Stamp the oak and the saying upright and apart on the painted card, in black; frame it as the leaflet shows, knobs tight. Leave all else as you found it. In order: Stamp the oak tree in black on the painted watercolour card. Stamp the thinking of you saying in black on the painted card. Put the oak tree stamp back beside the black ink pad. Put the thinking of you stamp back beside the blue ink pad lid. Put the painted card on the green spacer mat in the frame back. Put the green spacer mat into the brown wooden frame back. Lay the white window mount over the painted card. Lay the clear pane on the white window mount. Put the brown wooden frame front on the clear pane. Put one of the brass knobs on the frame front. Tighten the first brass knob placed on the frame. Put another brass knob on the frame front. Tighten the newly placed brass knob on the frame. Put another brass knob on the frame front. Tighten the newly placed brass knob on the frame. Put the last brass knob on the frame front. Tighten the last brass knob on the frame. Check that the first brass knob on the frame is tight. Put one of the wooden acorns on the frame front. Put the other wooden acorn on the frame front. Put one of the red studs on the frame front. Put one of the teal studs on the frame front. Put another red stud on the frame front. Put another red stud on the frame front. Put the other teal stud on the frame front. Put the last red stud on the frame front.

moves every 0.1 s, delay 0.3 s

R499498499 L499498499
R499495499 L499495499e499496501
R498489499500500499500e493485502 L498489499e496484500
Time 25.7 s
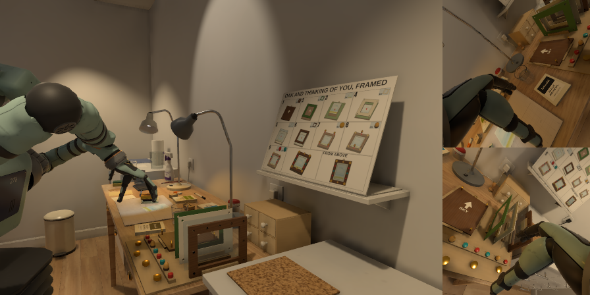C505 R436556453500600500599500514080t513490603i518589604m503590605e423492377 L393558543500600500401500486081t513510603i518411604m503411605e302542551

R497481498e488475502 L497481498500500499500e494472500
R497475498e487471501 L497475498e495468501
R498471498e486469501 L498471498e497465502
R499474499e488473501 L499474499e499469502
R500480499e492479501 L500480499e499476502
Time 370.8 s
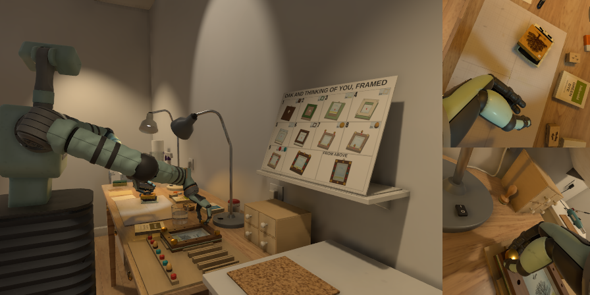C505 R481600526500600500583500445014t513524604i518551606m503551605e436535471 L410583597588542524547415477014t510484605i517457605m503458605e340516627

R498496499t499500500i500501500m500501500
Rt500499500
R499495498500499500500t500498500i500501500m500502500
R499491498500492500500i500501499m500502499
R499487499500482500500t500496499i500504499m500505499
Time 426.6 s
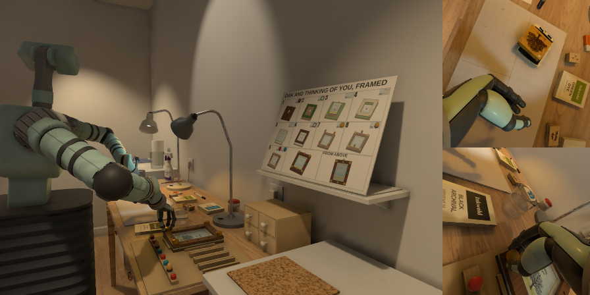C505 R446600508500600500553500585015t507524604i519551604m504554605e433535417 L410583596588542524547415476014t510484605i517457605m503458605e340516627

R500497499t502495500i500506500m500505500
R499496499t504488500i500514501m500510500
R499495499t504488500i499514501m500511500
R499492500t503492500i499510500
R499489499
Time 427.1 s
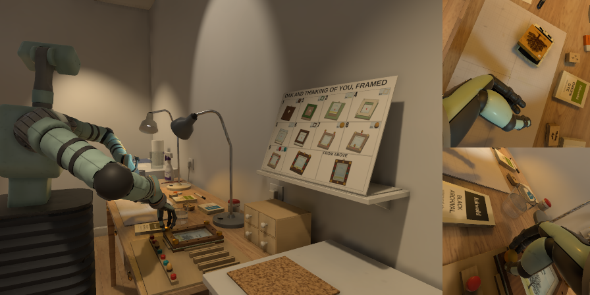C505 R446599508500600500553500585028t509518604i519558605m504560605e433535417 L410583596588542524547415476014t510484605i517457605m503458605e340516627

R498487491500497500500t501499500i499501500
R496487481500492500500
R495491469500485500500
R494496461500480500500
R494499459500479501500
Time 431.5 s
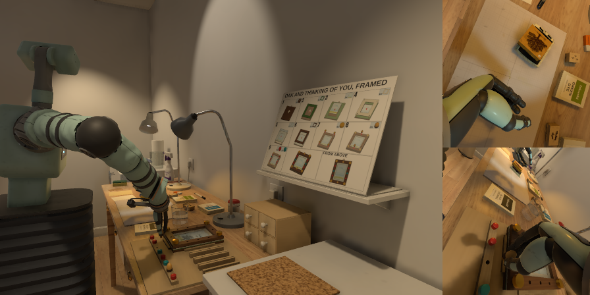C505 R451592486500600500504500600008t512526604i519548606m504546605e434507405 L409583596588541524547415476014t510484605i517457605m503458605e340516627

R542498529500495500500
R542498529500496499500
R542499529500496499500
R538501526500496499500
R529506520500497499500
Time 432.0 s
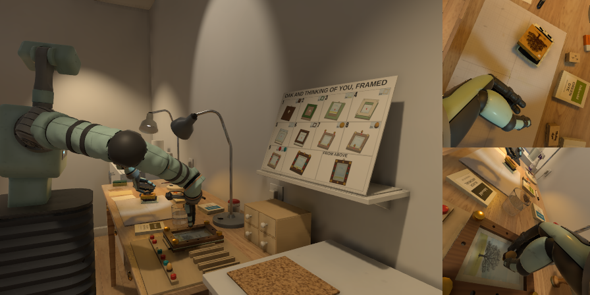C505 R475591502499600500495500600008t512526604i518548605m504545605e442517424 L410583596588542524547415476014t510484605i517457605m503458605e340516627

R518508512
R507504504500500498500
R500500499
hold
hold
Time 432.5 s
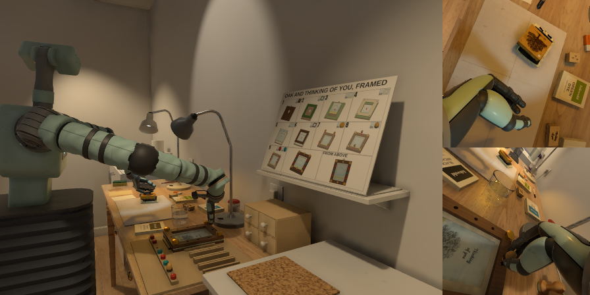C505 R489594512499600500490500599008t512526604i518548605m504545605e444525443 L410583596588542524547415476014t510484605i517457605m503458605e340516627

hold
R502503500
R503506500
R501505499
R500503499
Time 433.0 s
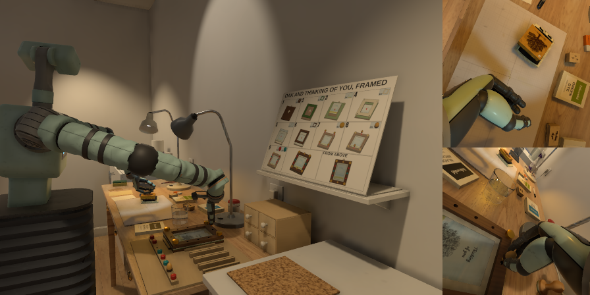C505 R490595512500600500490500599008t512526604i518548605m504545605e443526444 L410583596588542524547415476014t510484605i517457605m503458605e340516627

R499502499t502510497m500499500
R498501499
R498500500
R499499500
hold
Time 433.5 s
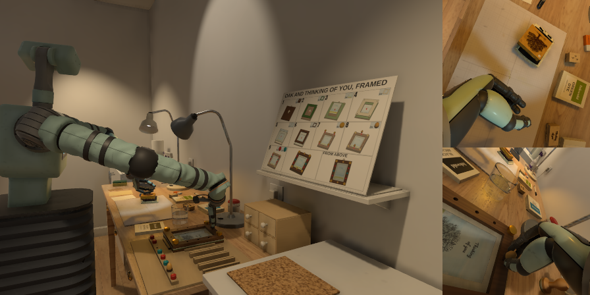C505 R490598512500600500490500599008t512526604i518548605m504546605e443528445 L410583596588542524547415476014t510484605i517457605m503458605e340516627

hold
hold
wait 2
R498498499
hold
hold
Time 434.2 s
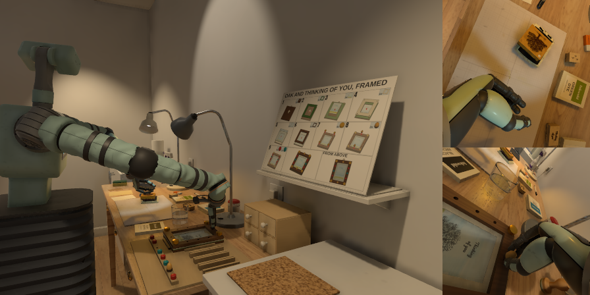C505 R490598512500600500490500599008t512526604i518548605m504546605e443528446 L410583596588542524547415476014t510484605i517457605m503458605e340516627

R499500499
R499502499
R498503499
R498502499
hold
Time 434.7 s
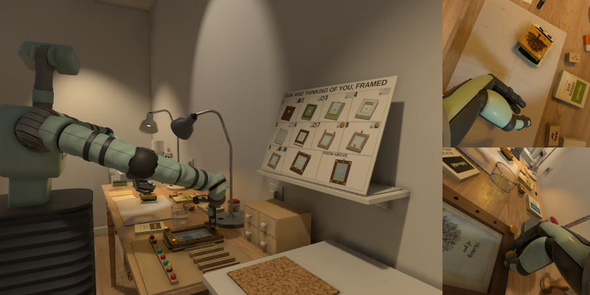C505 R490598512500600500490500599008t512526604i518548605m504546605e443528446 L410583596588542524547415476014t510484605i517457605m503458605e340516627

hold
R499501500
hold
hold
R499500499t502508498i499494498
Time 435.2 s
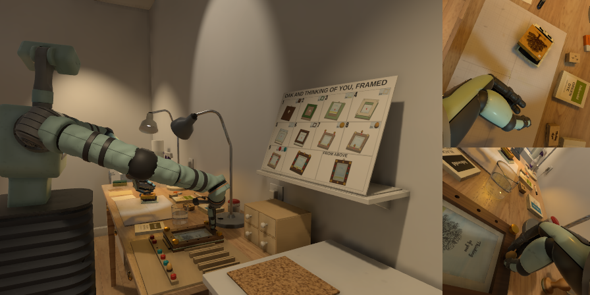C505 R490599512500600500490500599008t512526604i518548605m504546605e442529446 L410583596588542524547415476014t510484605i517457605m503458605e340516627

Rt501503500i500498500
R499499499t500499500i500501500m500501500
Rt500499500i500501500m500502500
R499498499t500498500i500502500m500503500
Rt500498500i500503500m500503500
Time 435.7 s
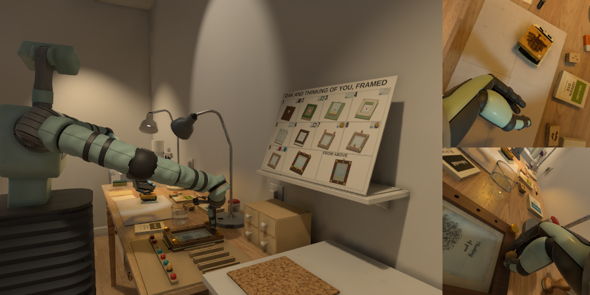C505 R490599512500600500490500599010t512524604i518548605m504545605e442529446 L410583596588542524547415476014t510484605i517457605m503458605e340516627

R498496499t500494500i500508500m500507500
R498494499t500489500i500513500m500515500
R499491499t500486500i500516500m500515500e504493502
R498489498t500491500m500514500e503491498
R494486487500501500500t500497500
